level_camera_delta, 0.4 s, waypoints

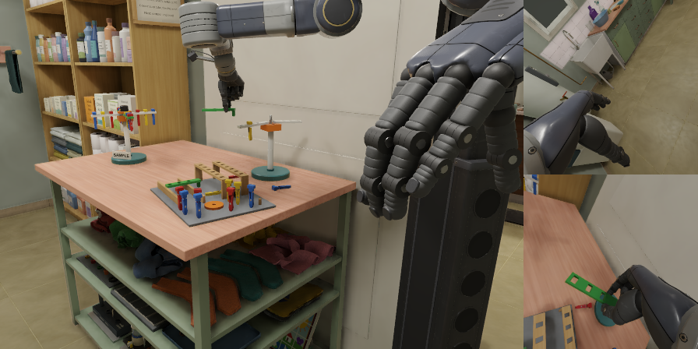R -118 153 1331, 0 100 1, 19 -1 98, 8, tips 15 30 124, 15 61 126, 7 45 63, -10 42 56, -22 41 51. L 135 86 267, 0 100 0, 96 0 27, 96, tips 15 12 123, 21 -106 124, 4 -106 125, -13 -107 122, -28 -104 102. Base. Camera 1215, 0 28 96, 100 0 0

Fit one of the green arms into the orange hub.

R567485545501552500492t502514496i502487496r500499501l500500500 L500500500 B500500500
